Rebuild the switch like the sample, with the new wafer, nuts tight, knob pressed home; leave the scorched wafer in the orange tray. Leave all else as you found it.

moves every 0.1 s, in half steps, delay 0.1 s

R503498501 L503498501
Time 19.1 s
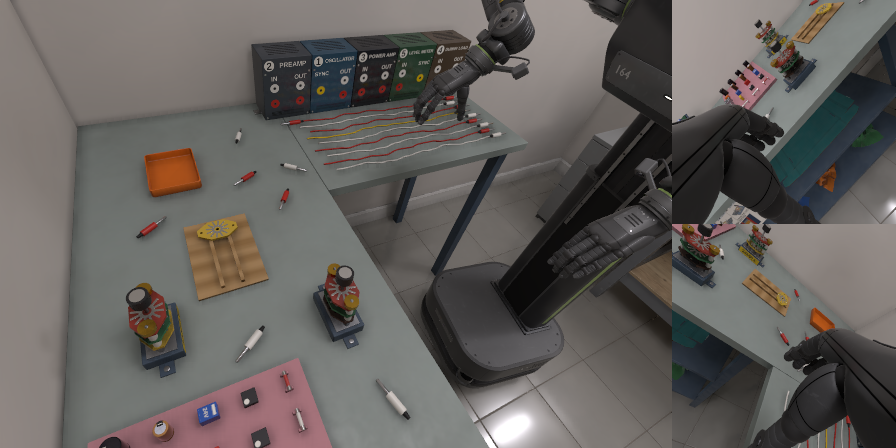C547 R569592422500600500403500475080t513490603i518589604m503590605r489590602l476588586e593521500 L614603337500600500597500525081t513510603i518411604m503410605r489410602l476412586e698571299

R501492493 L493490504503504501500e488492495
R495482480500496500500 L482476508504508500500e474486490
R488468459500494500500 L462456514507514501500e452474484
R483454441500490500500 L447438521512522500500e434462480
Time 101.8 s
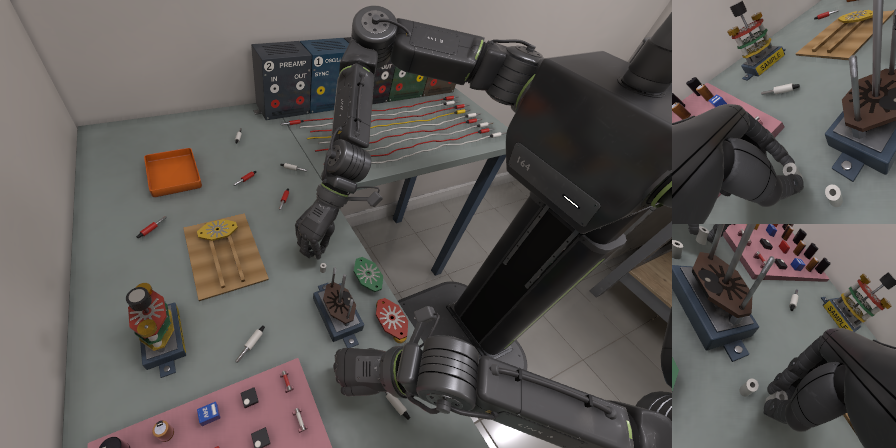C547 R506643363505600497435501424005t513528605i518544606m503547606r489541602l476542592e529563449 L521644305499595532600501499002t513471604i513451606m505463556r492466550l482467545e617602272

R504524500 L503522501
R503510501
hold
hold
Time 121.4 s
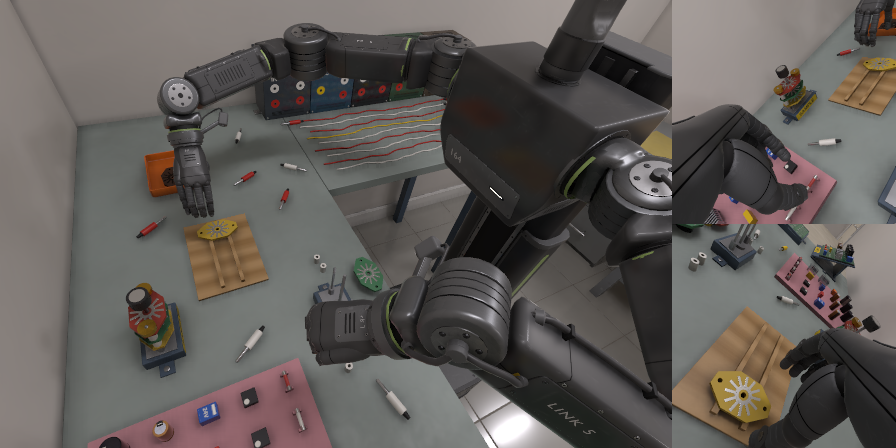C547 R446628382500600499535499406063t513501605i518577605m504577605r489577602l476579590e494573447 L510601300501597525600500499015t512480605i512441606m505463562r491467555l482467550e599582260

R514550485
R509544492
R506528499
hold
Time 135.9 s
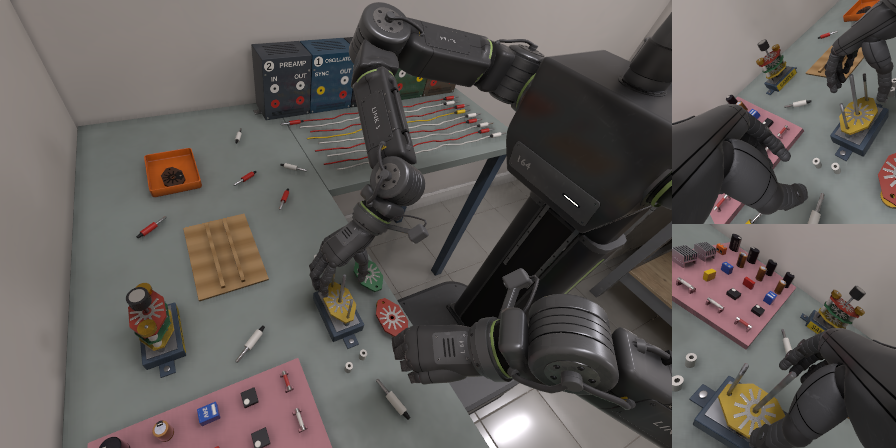C547 R516624334507598483409499458061t513503605i518576606m504576605r489577602l477577591e528555423 L538613300500597526600500499015t512480605i512441606m505463562r491467555l482467550e631587262

R483474551506478503500e504474553 L442538507504500500500
R476492571510468506500e506482568 L448538506504498500500
R470502586511464508500e508488580 L453540506504498500500
R466512595511460508500e510498584 L461544504
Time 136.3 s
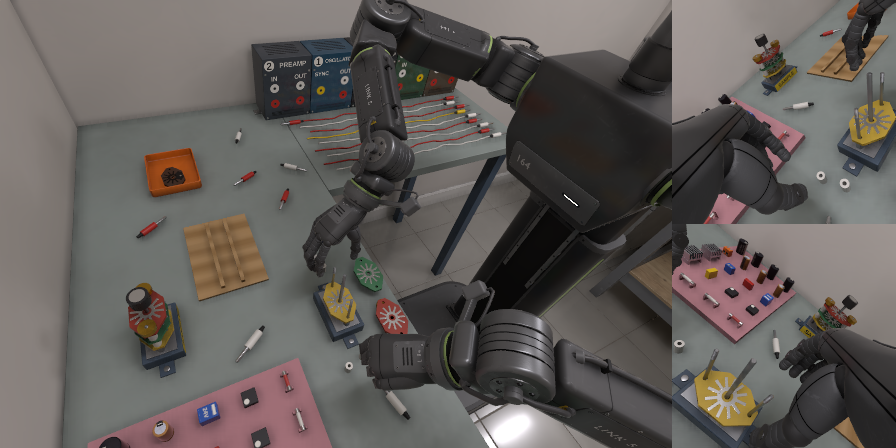C547 R512620344507599488416499446061t513503605i518576606m504576605r490577602l477577591e528550431 L528620300501596529600499499015t512480605i512441606m505463562r491467555l482467550e623591265

R468518594511460508500e513500580 L467546503503500501500
R472526580511464508500 L474550503
R479532565510468506500e507520549 L481552504501500502500
R485542547506480503500e502536536 L488550502
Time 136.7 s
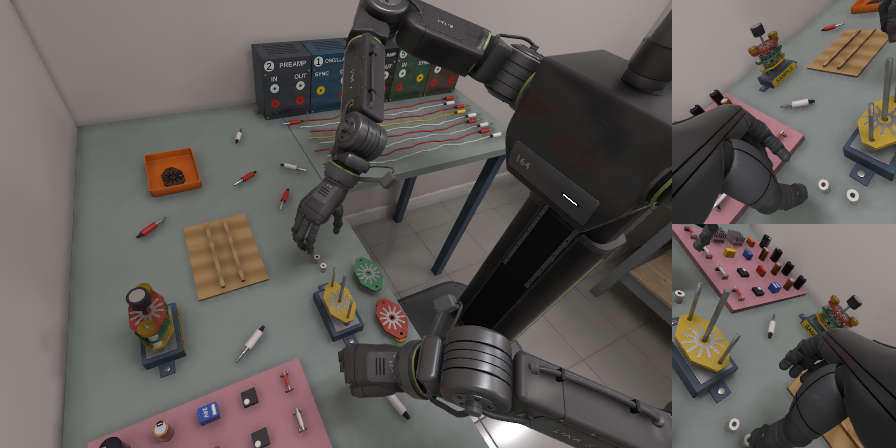C547 R506625360503600496432499427061t513503605i518576606m504576605r490577602l477577591e530551448 L522629300501595531600499499015t512480605i512441606m505463562r491467555l482467550e618596269

R490552535e499546526 L494546501
R493556525e496542509 L498536501
R496552514 L500528500
R499534507
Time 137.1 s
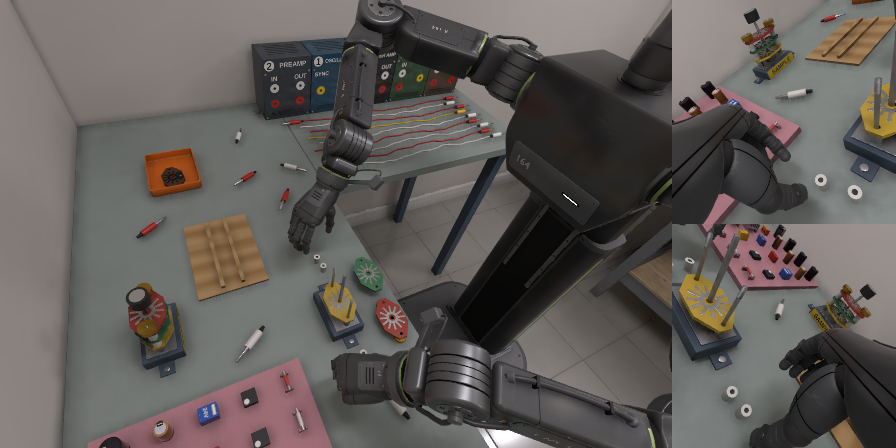C547 R504633364503600497435500424061t513503605i518576606m504576605r490577602l477577591e530556451 L521636301501595531600500499015t512480605i512441606m505463562r491467555l482467550e617598270

L503506501
R503504501
hold
hold
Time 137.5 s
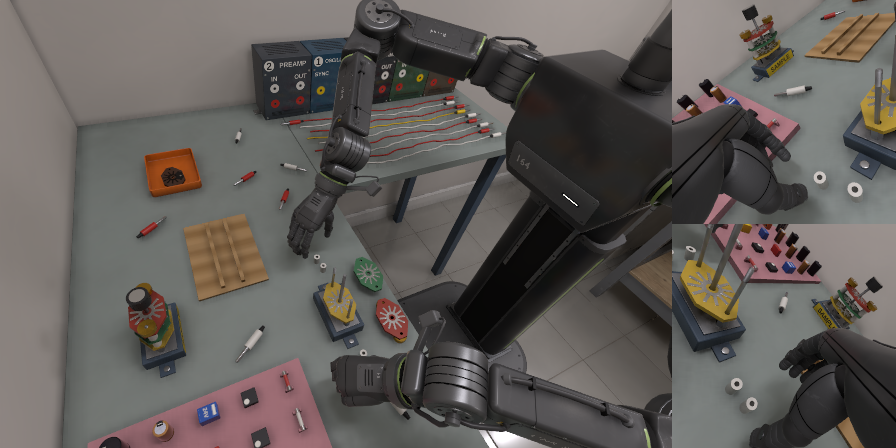C547 R504636365503600497435500424061t513503605i518576606m504576605r490577602l477577591e530559451 L521637300501595531600500499015t512480605i512441606m505463562r491467555l482467550e617599270

hold
hold
hold
L502500499
R502498499
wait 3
R504506500t500502500i500499500m500497500r500497500l500497501 L502502508
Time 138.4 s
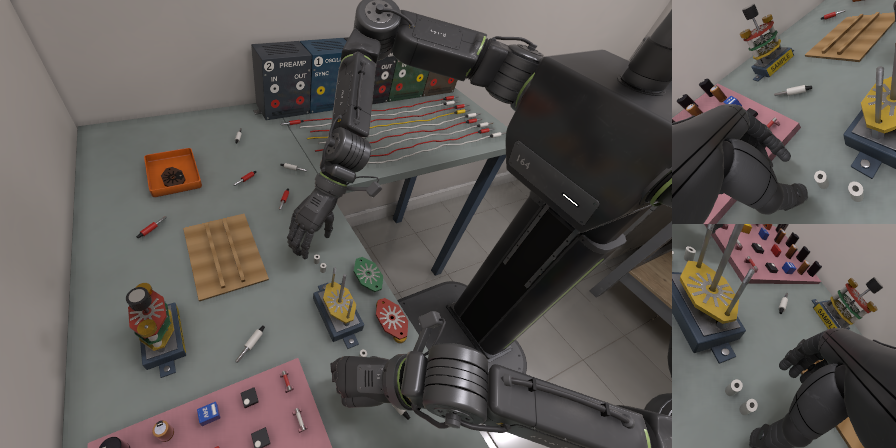C547 R504636365503600497435500424061t513503605i518576606m504576605r490577602l477577591e530559451 L521637300501595531600500499015t512480605i512441606m505463562r491467555l482467550e617599270

R506514499t500507500i500493500m500492500r500492500l500492501 L503508514
R508520498501498502500t500511500i500490500m500488500r500488500l500488500 L503514521
R508524498t500511500i500490500m500488500r500488500l500491499 L504518523
R508526498t500510500i500489500m500490500r500490500 L503520521
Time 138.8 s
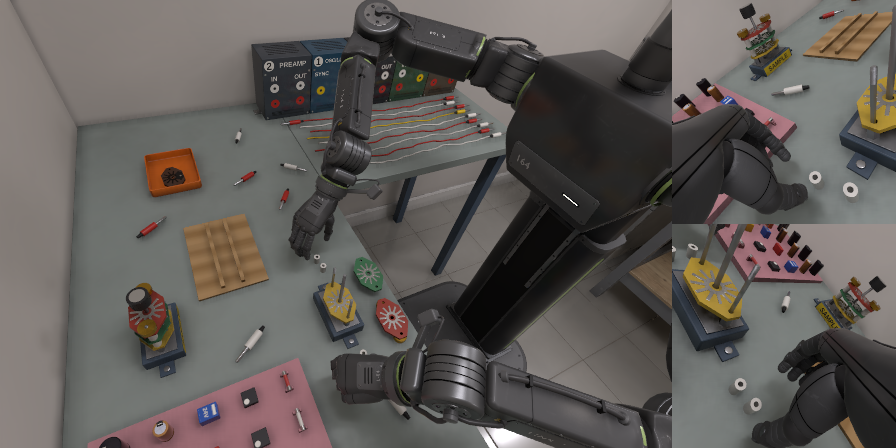C547 R504638364503600497435500424048t513509605i518570606m504569605r490569602l477568593e529560450 L521639302501595531600500499015t512480605i512441606m505463562r491467555l482467550e617600271

R508526498t500508500i500494500m500495500r500495500 L504520519
R506526499t500503500i500495500m500497500r500497500l500497500 L503522514
R504524500 L503524510
R504520500t500505499i500495499m500497500 L503522505
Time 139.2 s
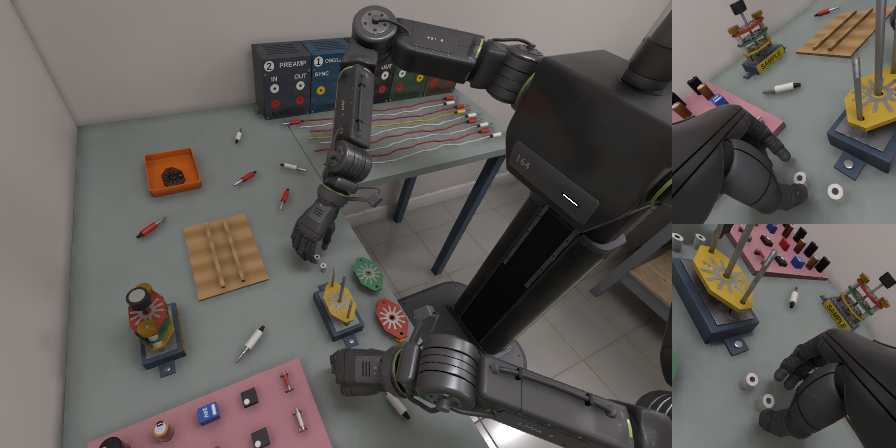C547 R505643364503600498435500424029t513519605i518560606m504560605r490560602l477563591e529564449 L521642305501595531600500499015t512480605i512441606m505463562r491467555l482467550e617602272

R503518501t500502500i500499500m500499500 L501518502
R503514501t500501500 L500514500
R503512501i500502500 L500514500
R503508501
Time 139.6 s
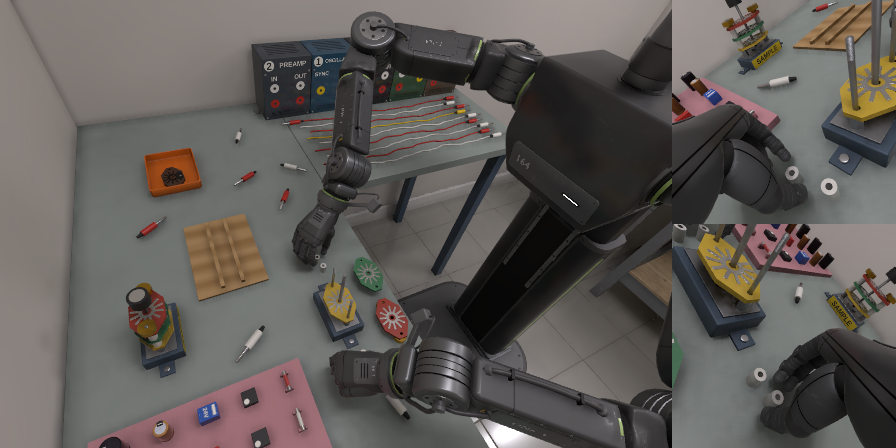C547 R506646364502600498436500424024t513521605i518558606m504558605r490560602l477561592e529566449 L521646306501595531600500499015t512480605i512441606m505463562r491467555l482467550e617603273

L503504501
hold
hold
hold
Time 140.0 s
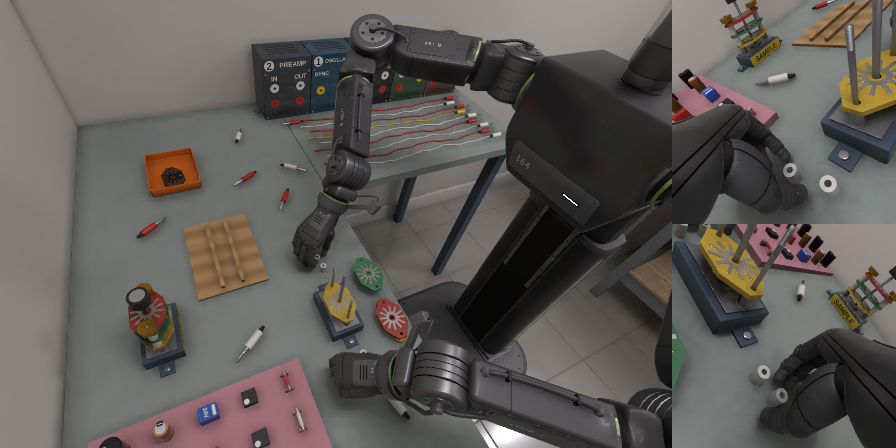C547 R506647364502600498436500424026t513520605i518559605m504558605r490559602l477561592e529567449 L521647306501595531600500499015t512480605i512441606m505463562r491467555l482467550e617604273

Rt500506500i500495500m500495500r500495500l500495500 Lt500494500i500507500
hold
Ri500495500m500495500r500495500l500495500 Lt501494500i501508500
Rt500505500i500495500m500495500r500495500l500495500 Lt500494500i501508500
Rt500505500i500495500m500495500r500495500l500495500 Lt500495500i501507500
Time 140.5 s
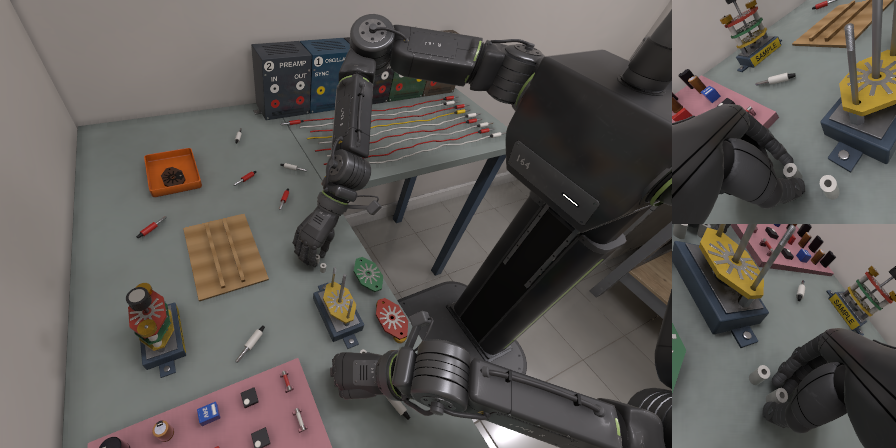C547 R506647364503600498435500424015t513526605i518554605m504553605r490554602l477555592e529567449 L521647306501595531600500499005t513474605i513449606m505463562r491467555l482467550e617604273

Rt500505500i500495500m500495500r500495500l500495500 Lt500494499i501508499
Rt500505500i500494500m500494500r500495500l500495500 Lt501495498i501507497
Rt500500499i500494500m500499500r500495500l500495500 Lt501493497i501508496m500500497r500500498l500500498
Rt500504499i500498499m500498499r500494500l500494500 Li501507497
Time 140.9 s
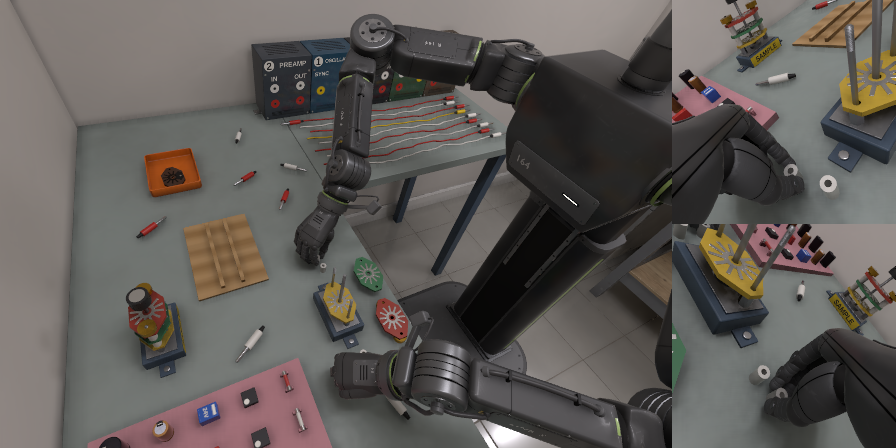C547 R506647364502600498435500424007t513529605i518548606m504548606r490548602l477549592e529567449 L521647306501595531600500499003t512473605i513452606m505463562r491467555l482467550e617604273

Rt500509497i499498498m500498498 Lt501493498r500500497
R503486501t500509498i499500499 L501488502m500500497l501500498
R503464501t500507498m500497499r500498500e501472497 L503468501
R500432500i500498500 L503438501m500500497r500499498l501499498e495472487
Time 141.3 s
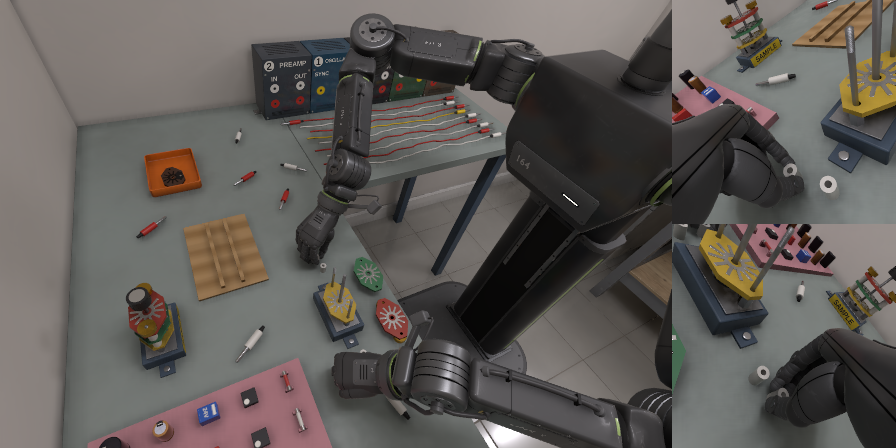C547 R506646364503600498435500424005t513531605i517548605m503549606r490543602l477544592e529567449 L521647306501595531600500499002t513472604i513452606m505463558r491467552l482467547e617604273

R503402501i500497499 L503412501
R503386498t500504499m500495498 L502394503
R504390495 L502392503
R507406487 L503404510r500499499l500500499
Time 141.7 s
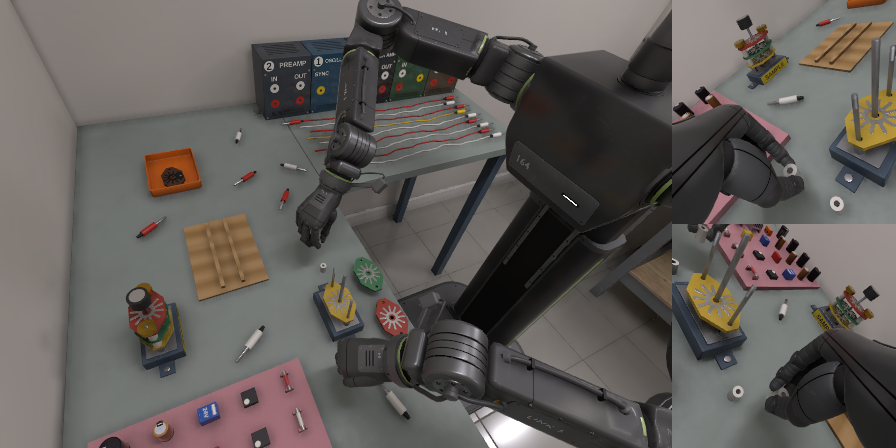C547 R506630364502600497435499424005t513530605i518547605m503549606r490542602l477544592e530557451 L521632306500595531600500499002t513473604i513452606m506463556r491466551l482466546e616598271

R510426474t499505498 L502422520
R516450454 L500442537
R521470431e489478435 L500462553
R526484416e485484417 L501478566
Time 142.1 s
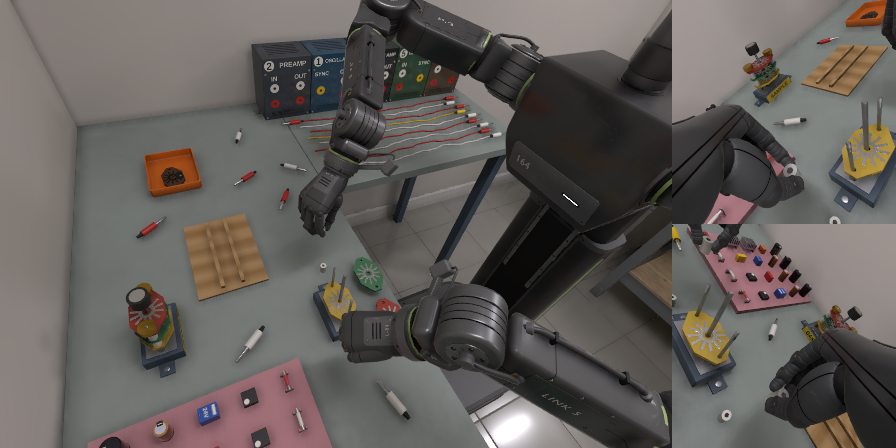C547 R507618358502600498435500424005t513530604i518547605m503549606r490542602l477544592e531550450 L521619310500595531600500499002t513473604i513452606m506463556r492465550l482466545e614593270

R530494407e486492409 L501490575
R527500418e489500419 L500498569
R521506440 L500504553501500502500
R513508465 L501506534
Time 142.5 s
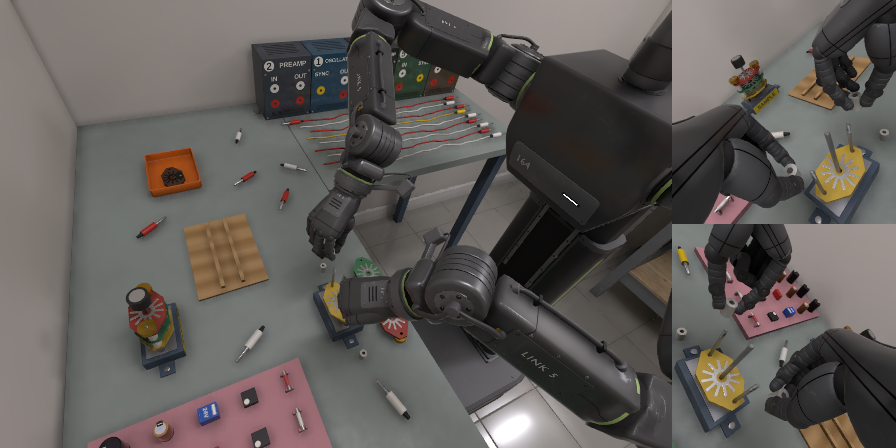C547 R512618343503600498435500424005t513530604i518547605m503549606r490542602l477544592e529548433 L520618322500595531600500499002t513473604i513452606m506463556r492465550l482466545e608593273

R507504484
hold
hold
hold
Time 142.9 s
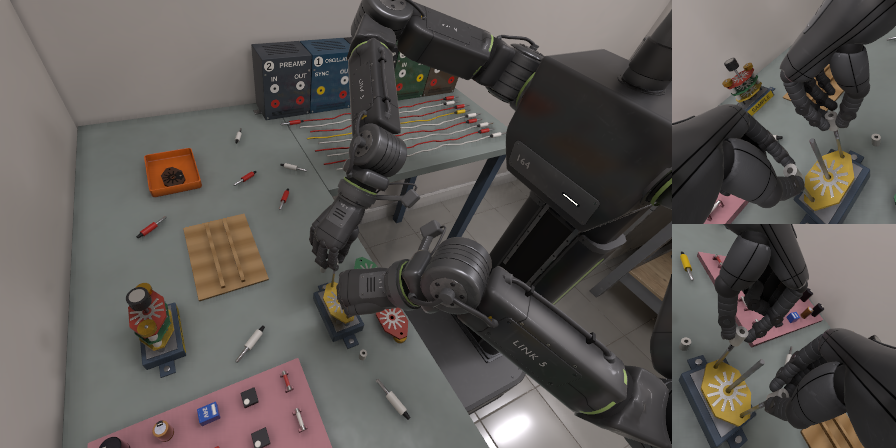C547 R513618340503600498435500424005t513530604i518547605m503549606r490542602l477544592e529549431 L520618324500595531600500499002t513473604i513452606m506463556r492465550l482466545e607594274

R505504502500500509500 L499506498
R508510502500500516500 L499512498
R508518502 L499522498
R505528502 L500528500
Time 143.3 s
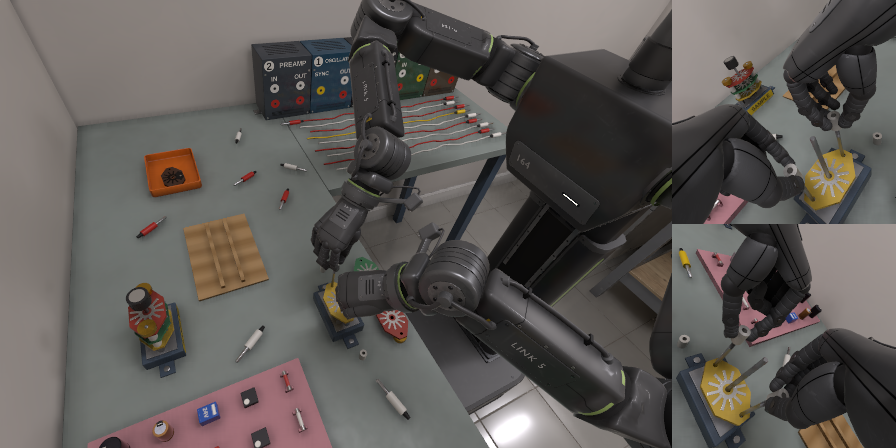C547 R514619341497600498436496424005t513530604i518547605m503549606r490542602l477544592e529549431 L520620324500595531600500499002t513473604i513452606m506463556r492465550l482466545e607595274

R503542501499500503500 L501542502
R501552502 L501552502
R501558502e494534485 L503558501
R503558501 L503556501
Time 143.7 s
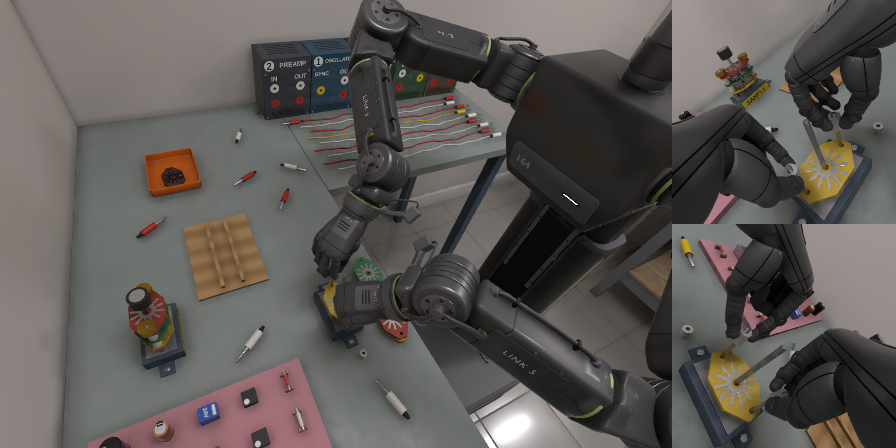C547 R514627341495600497436495424005t513530604i518547605m503549606r490542602l477544592e528553430 L520627324500595531600500499003t513473604i513452606m506463556r492465550l482466545e608598275

R503546501 L503546501
R503534501 L501532502
R501518502 L501518502
hold
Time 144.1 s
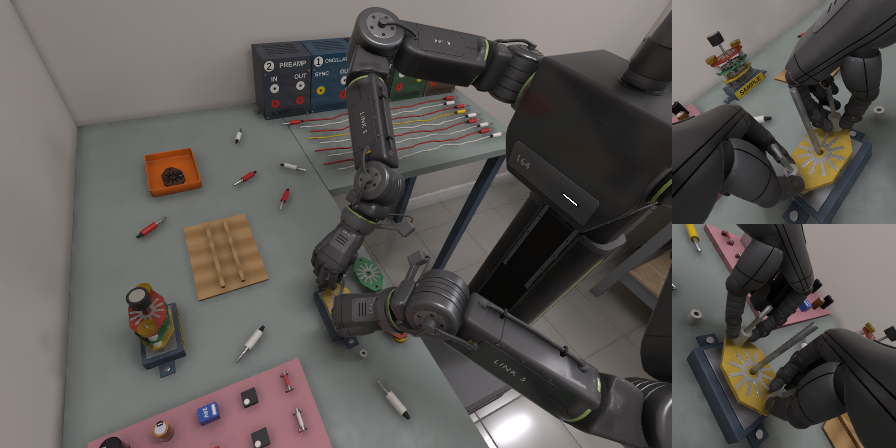C547 R514635341495600497436495424005t513530604i518547605m503549606r490542602l477544592e527558428 L520635324500595531600500499003t513473605i513452606m506463556r492465550l482466545e610601276

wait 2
Rt499503500i500499500m500498499 Lt500496499i500503499
R503498501t500501500i500499500m500499500 L503498501t500501500i500501500
R503496501t500499500i500501500m500501500r500501500l500501500 L503496501i500499500
Rt500498500i500502500m500502500r500502500l500502500 Lt500502500i500498500
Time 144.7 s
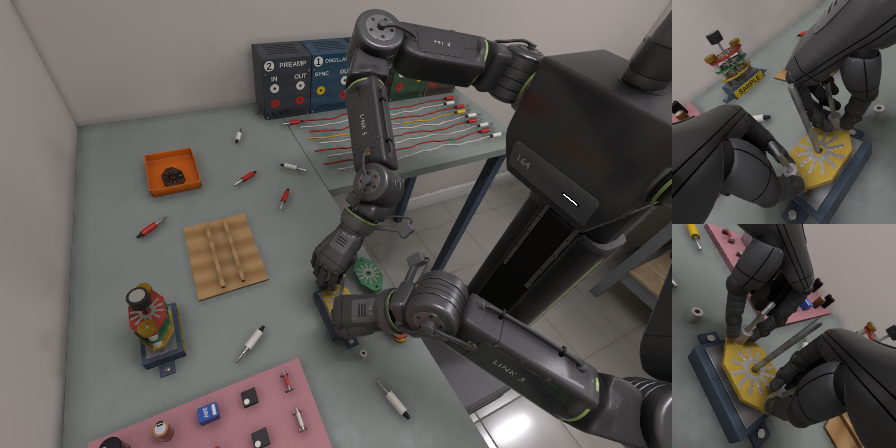C547 R514635341495600497436495424006t513529605i518547605m503549606r490542602l477544592e527559428 L520636324500595531600500499003t513473605i513452606m506463556r492465550l482466545e610602276

R501496502t500498500i500503500m500503500r500503500l500503500 L501496502t500502500i500498500
R501494502t500497500i500503500m500503500r500504500l500504500 L501494502t500503500i499497500
Rt500492500i500508500m500508500r500511500l499511500 Lt500507500i499491500m500500502r500500502l500500501
R503492501t500487500i500513500m500512499r500515500l501515500 L503492501t500505500m500499503
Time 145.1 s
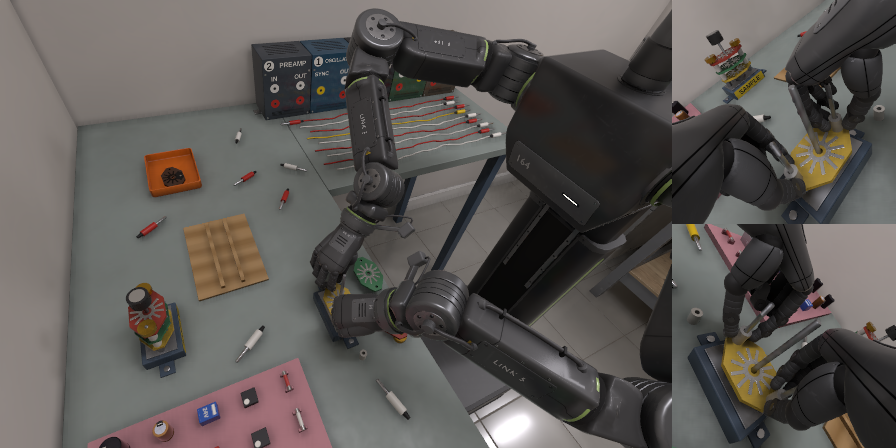C547 R514635341495600497436495424011t513527605i518550605m503552606r490545602l477547592e527559428 L520635324500595531600500499007t513476605i513449606m506463556r492465550l482466545e610602276

R503478501t500484500i500517500m501516499r500518500l499518501 L503480498t500503500r500500503
R503458501t500482499i500518500m501517499r500518500l500521500 L508464493m500500502l500500501e499480489
R501430502t500483500i500517500m500517500r500520500l499519498 L517448486m500500502l500500501e505470481
R504408503m500511500r500516500l501512497 L529438474498500501500r500500502l500500501
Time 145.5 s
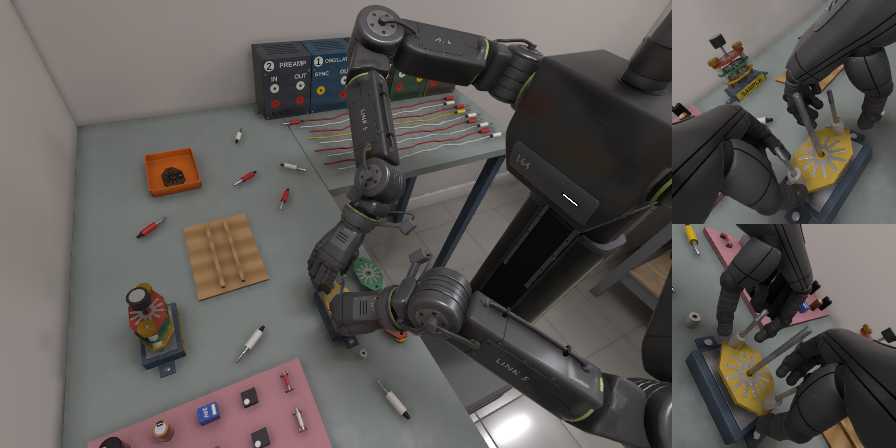C547 R514630341495600497436495424051t512508605i518571606m503571605r490567603l476572592e528555429 L520631323500595531600500499016t513481605i512441606m506462559r492465553l482466546e610599274

R510408506t500494500i500506500l501506498 L544436459497500499500m500500502l500500501
R518424511500502500500e513450515 L558440444495500498500l500500501
R523446517502510499500 L569444431495500498500r500501501l500500501
R528464521501522497500 L574444424493500499500m500501501l500500501
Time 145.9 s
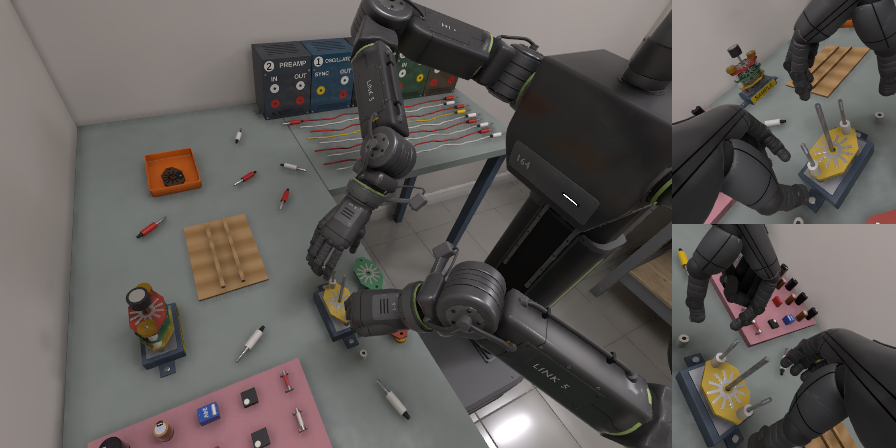C547 R515617341495600497436494424068t512499605i518579606m503579605r490580603l476580590e529548432 L526622318500596529600500499016t513481605i512441606m506463561r492465555l482466547e615594269

R541480528503532496500 L576446423493502499500l500500501
R549492534502538495500 L574448428493502499500l501501502
R555502540502542495500 L563458441
R555512540502544495500 L548468455
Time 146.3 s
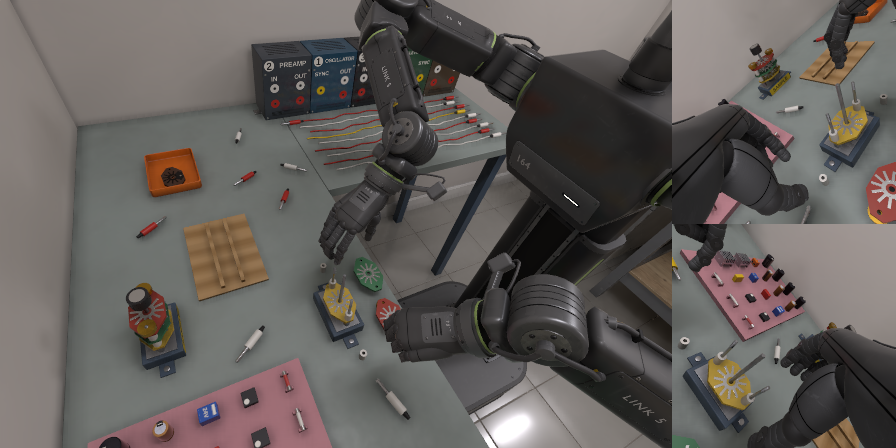C547 R521613346496600499424496435068t512499605i518580606m503580605r490580603l476581589e530544433 L539613305500597526600501499016t513481605i512441606m506464562r492466555l482466549e629588262

R547518535502540495500e501494481 L527482475
R538526527503534496500e502490471 L512490489499500498500
R531538522501522497500e503490469
R527554519e499506473
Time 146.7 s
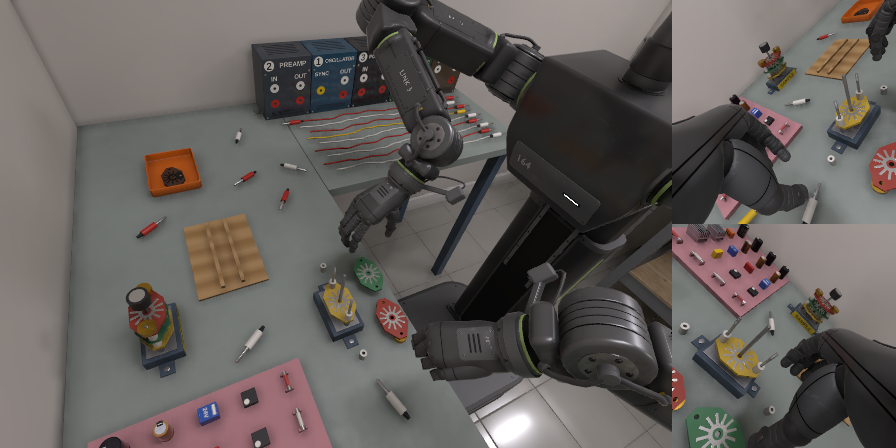C547 R529615352499600500411499455068t512499605i518580606m503580605r490580603l476581589e531543431 L545609299500597525600500499016t513481605i512441606m506464562r492466555l482467550e636585260

R520574516500504500500e491530475
R513586511e485550474
R506584506e485556477
R502568503e489548481
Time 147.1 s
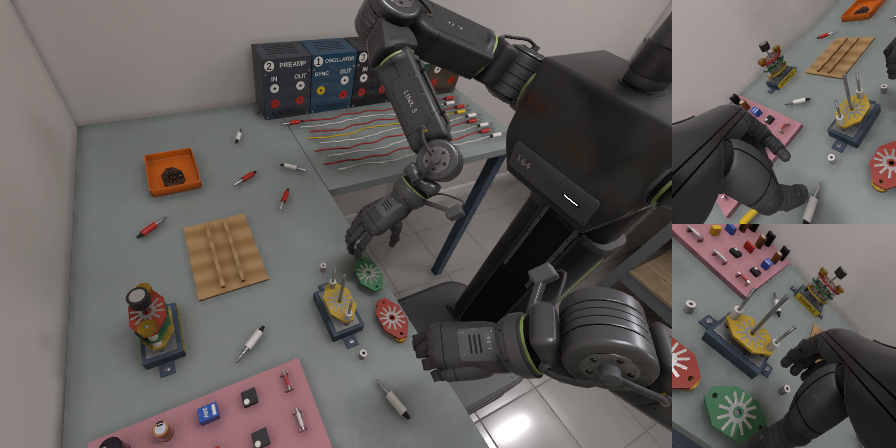C547 R532627354500600500409500460068t512499605i518580606m503580605r490580603l476581589e530546426 L545609299500597524600500499016t513481605i512441606m506464562r492466555l482467550e636585260

R501542502
hold
hold
hold
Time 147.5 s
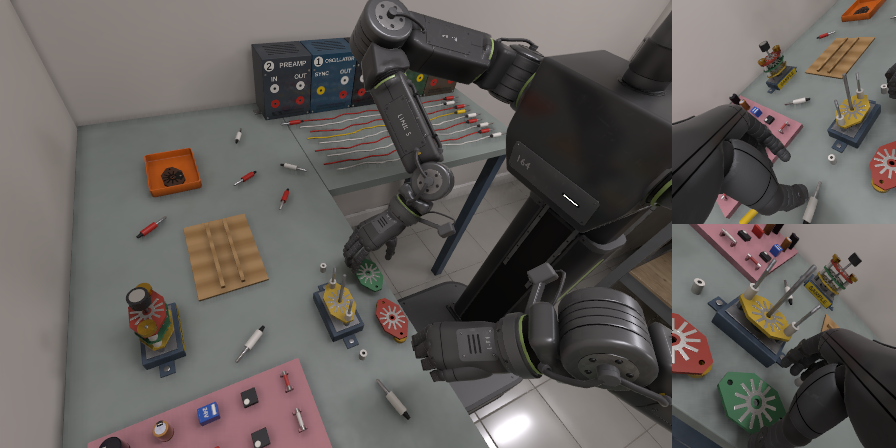C547 R532636354500600500409500460068t512499605i518580606m503580605r490580603l476581589e528552424 L545609299500597524600500499016t513481605i512441606m506464562r492466555l482467550e636585260

hold
R499512503500498500500
R499526503
R499536503
R501538502499498498500
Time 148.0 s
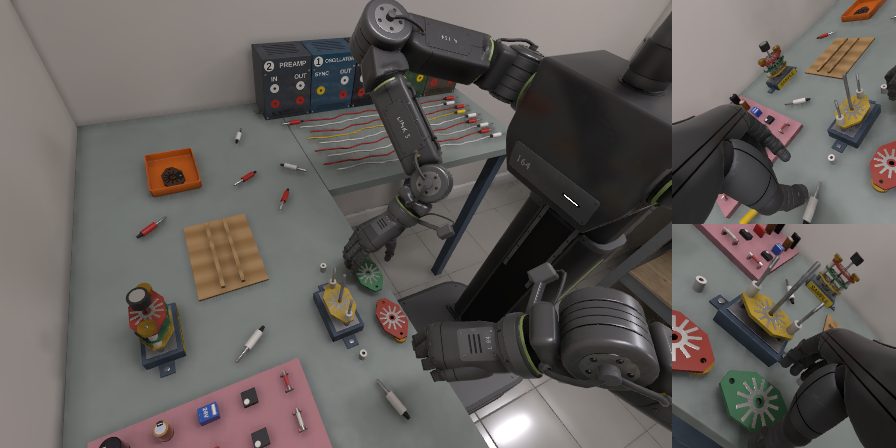C547 R532638354500600500409500459068t512499605i518580606m503580605r490580603l476581589e528554424 L545609299500597524600500499016t513481605i512441606m506464562r492466555l482467550e636585260

R501532502
R501526502
R501516502
hold
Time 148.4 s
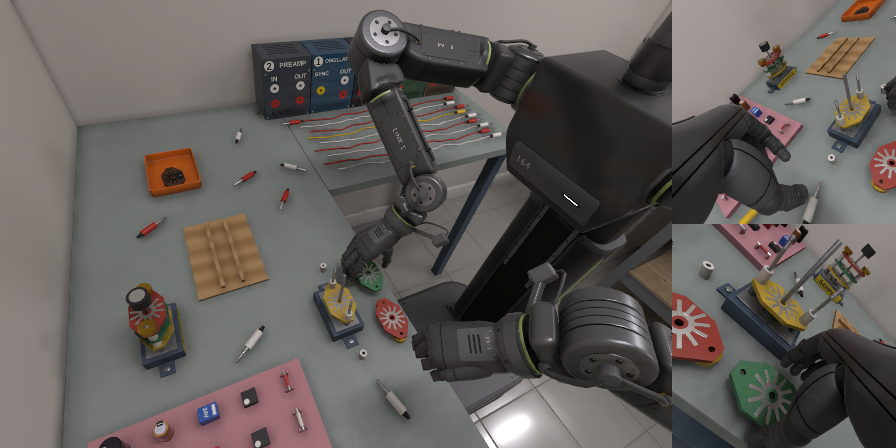C547 R532644354500600500409500458068t512499605i518580606m503580605r490580603l476581589e527558423 L545609299500597524600500499016t513481605i512441606m506464562r492466555l482467550e636585260

hold
hold
Rt500501500i500498500m500497500r500499500l500498501
Rt500507500i500493500m500492500r500493500l501493502
Rt500511500i500489500m500490500r500489500l501490502
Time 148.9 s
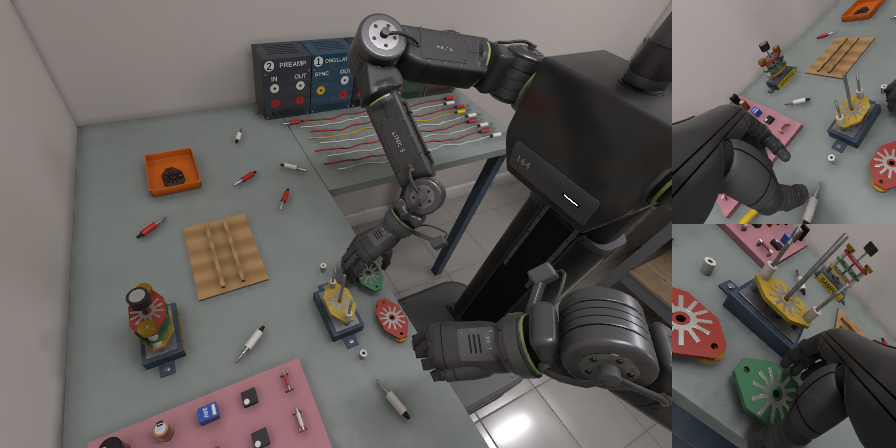C547 R532645354500600500409500458066t512500605i518578606m503578605r490580603l476580590e527559423 L545609299500597524600500499016t513481605i512441606m506464562r492466555l482467550e636585260

Rt500504500i500499500m500499500r500494500l500496501
Rt500499500i500501500m500499500r500500499l500498500
Rt500502500i500497500m500497500r500498500l500499500
Ri500497500r500497500l500498500
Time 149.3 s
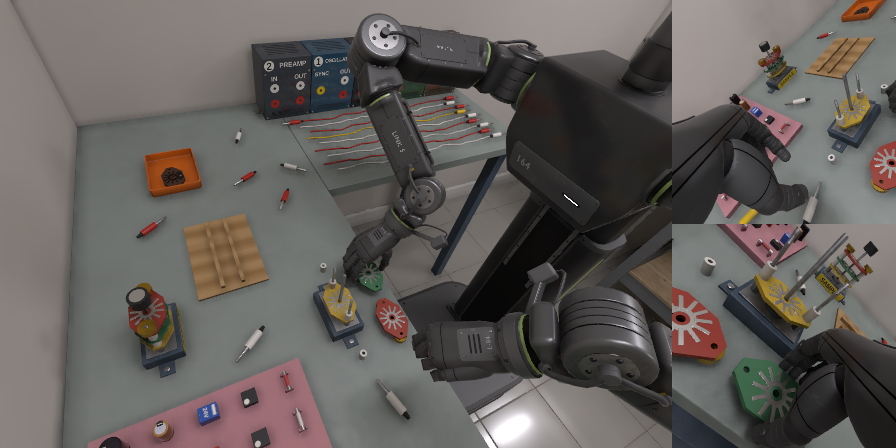C547 R532645354500600500409500458055t512505605i518574606m503573605r490573602l477572592e527559423 L545609299500597524600500499016t513481605i512441606m506464562r492466555l482467550e636585260

Rt500503500i500497500
Rt500500499i500500499m500499500r500497500l500498500
Rt500509499i500496499m500497499r500496500l500496500
Rt501518498i500491499m500495499
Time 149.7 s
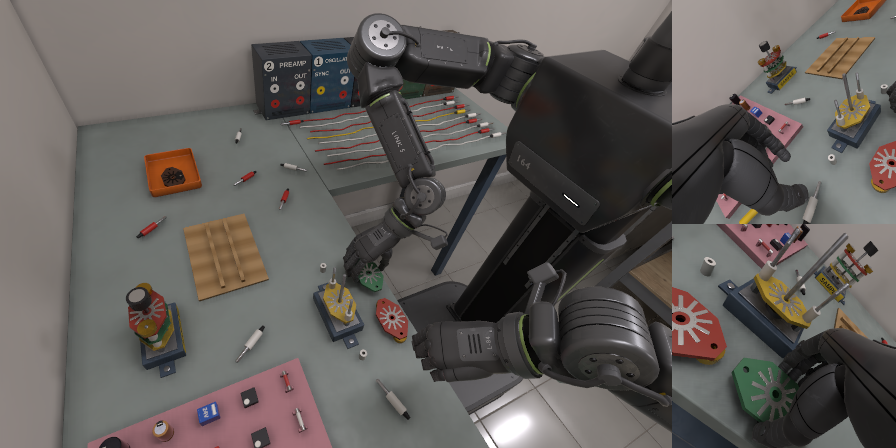C547 R532645354500600500409500458050t513507604i518570605m503570605r490568602l477570592e527559423 L545609299500597524600500499016t513481605i512441606m506464562r492466555l482467550e636585260

Rt501522497i500489499m500494498
R502494503t501520498m500493499e502488495
R502476503t501519497i499488499m500491499r500496500l500497500e503476501
R501450502t501515498i499490499m500492499
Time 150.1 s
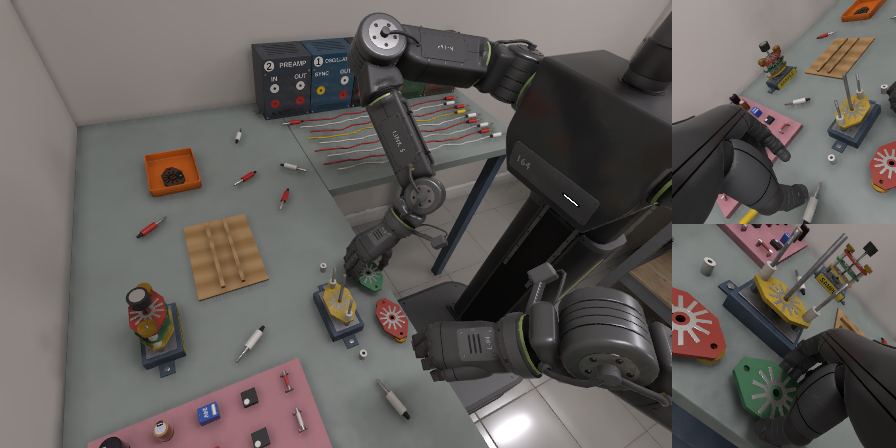C547 R532644354500600500409500458047t513510605i518570605m503570605r490566602l477567592e527559422 L545609299500597524600500499016t513481605i512441606m506464562r492466555l482467550e636585260

R501418502t500511499i500492500m500494500r500498499
R501392502t499509499i500495500
R501380502t499507499i500496500m500496499e521420529
R500380500t499506500i500497500m500496499r500501500e525420527
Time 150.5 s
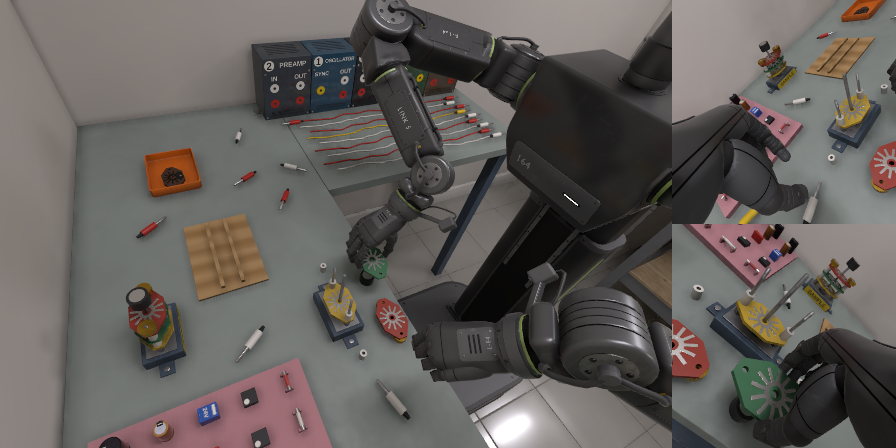C547 R532628355500600500409500458048t513508604i517569605m503568606r489565602l477564592e529547427 L545609299500597524600500499016t513481605i512441606m506464562r492466555l482467550e636585260

R495396491t499505500m500497499
R488416484t499505500i500498500
R476442470t500509500i500497500r500499500
R463462454t501514499i500494500m501495500
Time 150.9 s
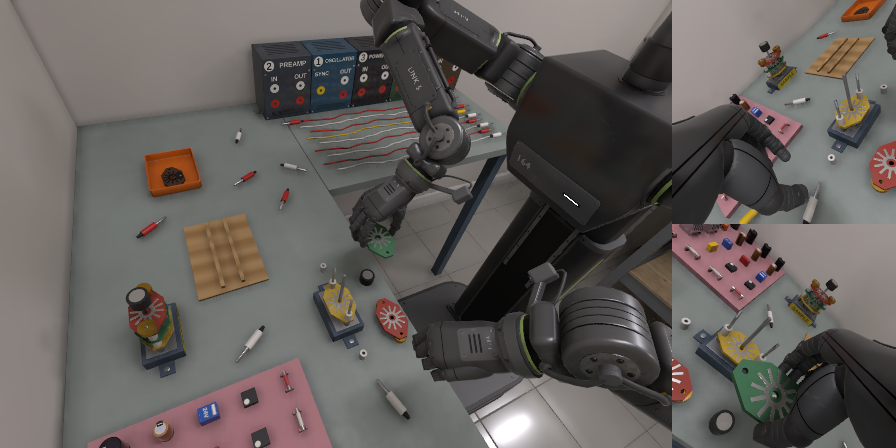C547 R531613352500600500409500458049t512507604i518569605m503568605r489566602l477564592e532539430 L545609299500597524600500499016t513481605i512441606m506464562r492466555l482467550e636585260

R449480437t501520497i500490499m501493499r500498500
R437492425501502502500e500510438
R441500428t500515498i500492499m500493499l500499500e500514436
R450504439t500511499i500494499m500494499
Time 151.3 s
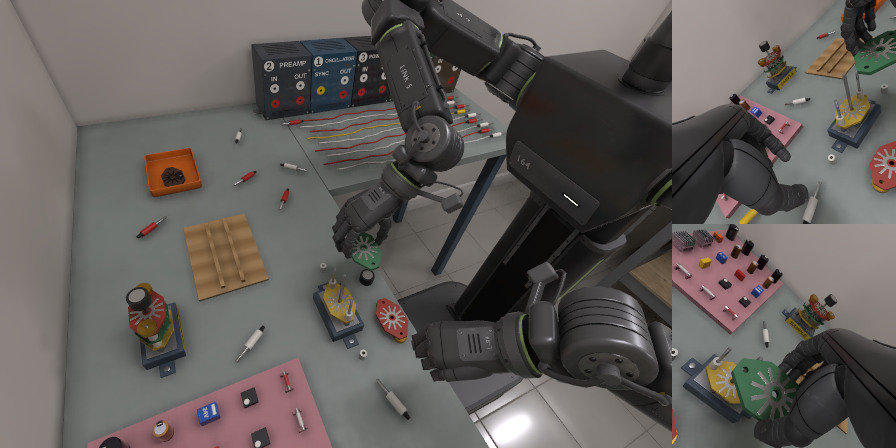C547 R522610341501600501409501459047t512509604i518569605m504569606r489565602l477564592e533538423 L545609299500597524600500499016t513481605i512441606m506464562r492466555l482467550e636585260

R467514459t500508500i500495500m500495500
R480520477t500507500i500497500m500496499r500499500
R491518492t500506500
hold
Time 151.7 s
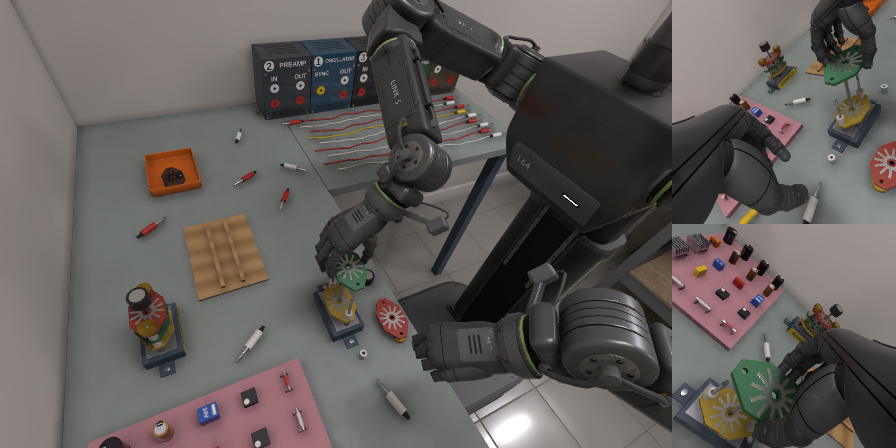C547 R517612334500600501409501459048t512507605i518568605m504568606r489565602l477564592e533541415 L545609299500597524600500499016t513481605i512441606m506464562r492466555l482467550e636585260

Rt501512499i499495499m500496499
Rt501518498i499492499m500494499r500499500
Rt501519498
Rt501515499i500493500
